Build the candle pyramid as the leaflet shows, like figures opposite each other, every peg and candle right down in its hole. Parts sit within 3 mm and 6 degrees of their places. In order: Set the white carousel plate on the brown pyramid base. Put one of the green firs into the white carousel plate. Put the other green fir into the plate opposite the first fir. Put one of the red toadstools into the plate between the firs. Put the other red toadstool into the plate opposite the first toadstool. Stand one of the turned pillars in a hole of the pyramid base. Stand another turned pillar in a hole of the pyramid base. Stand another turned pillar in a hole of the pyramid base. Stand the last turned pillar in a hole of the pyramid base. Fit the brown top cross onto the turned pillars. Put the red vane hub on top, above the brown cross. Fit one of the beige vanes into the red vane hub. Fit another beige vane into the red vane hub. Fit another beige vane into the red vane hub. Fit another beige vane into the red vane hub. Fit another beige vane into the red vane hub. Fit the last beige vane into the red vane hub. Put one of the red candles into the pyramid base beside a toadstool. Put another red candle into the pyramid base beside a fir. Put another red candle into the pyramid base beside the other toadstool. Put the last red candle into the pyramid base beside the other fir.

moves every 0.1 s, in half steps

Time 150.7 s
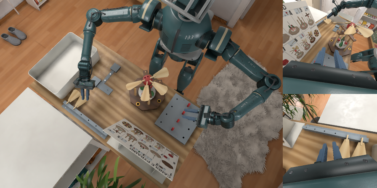C569 R403787350486572432402501521018e425728459 L550752316417547530533500594029e654725346

R416546484499558501500
R420546485500556500500
R434538489500548500500
R451526493500536500500
R475512496500520500500
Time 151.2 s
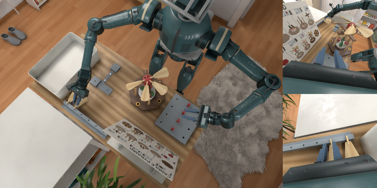C569 R386797347460572443419502558018e426733448 L550752316417547530533500594029e654725346

hold
R500500500
hold
hold
hold
R492512488
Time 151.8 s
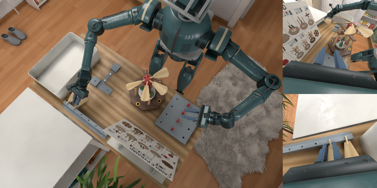C569 R386797347459572443420502560018e427733447 L550752316417547530533500594029e654725346

R484524479501498501500
R482530473
R484528476
R488520484
R491512490
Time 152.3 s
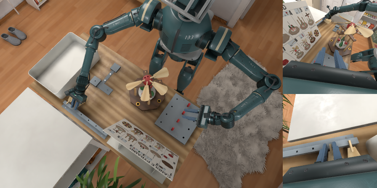C569 R382804341459572443419501559018e429737438 L550752316417547530533500594029e654725346

R496506496
R499502499
hold
R500500500500500500482
hold
hold
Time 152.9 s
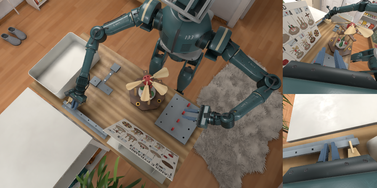C569 R381805341459572443419501559006e430738437 L550752316417547530533500594029e654725346

hold
R500500500
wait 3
R500492500
R500484500
R500478500
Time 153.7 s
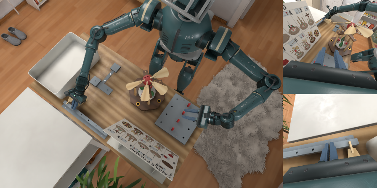C569 R382803341459572443419501559005e430737437 L550752316417547530533500594029e654725346

R503474503500498500500
R514462506500494500500e489474521
R531450510500488500500
R563446519501476499500
R589450528501466499500
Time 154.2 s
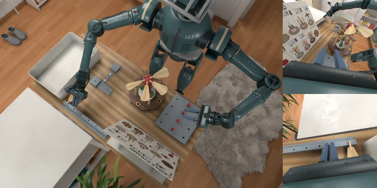C569 R388793343465572440414500551005e427731445 L550752316417547530533500594029e654724346

R603450535501460499500
R606450535501458499500
R607450536501458499500
R607450536501458499500
R607452536501458499500
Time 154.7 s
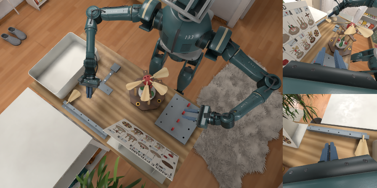C569 R415779353488572432402500518005e425725464 L550752316417547530533500594029e654724346

R606450535501458499500
R607450536501458499500e505482539 Le501500499
R607450536501458499500e505482533
R608450538501458499500
R605450538501460499500
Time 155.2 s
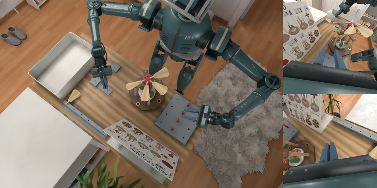C569 R443766363513573433402500481005e426721474 L550751316417547530533500594029e654724346

R607450536501458499500
R607450533501458499500
R610448528501458499500
R611450519501458499500
R613448512501458499500
